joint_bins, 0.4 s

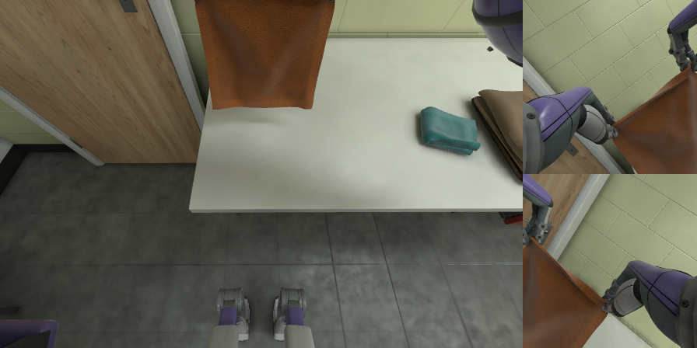R joints 103 46 -53 123 40 -80 53, 573 -110 1112, 45 9 -89, 87 18 46, 0, tips 15 37 125, 22 51 126, 5 50 125, -12 47 121. L joints 133 51 -90 123 44 -67 72, 573 100 1113, 45 -9 -89, -87 18 -46, 0, tips 15 -37 125, 22 -53 126, 2 -49 126, -12 -47 122. Torso joints 392. Base. Head 0 62. Camera 162 0 1252, 47 0 -88, 0 -100 0

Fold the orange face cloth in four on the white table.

136 113 125 81 137 140 104 0 128 128 128 128 128 128 128 128 128 128 128 128 129 105 123 80 144 142 107 0 128 128 128 128 128 128 128 128 128 128 128 128 127 128 128 128 128 128
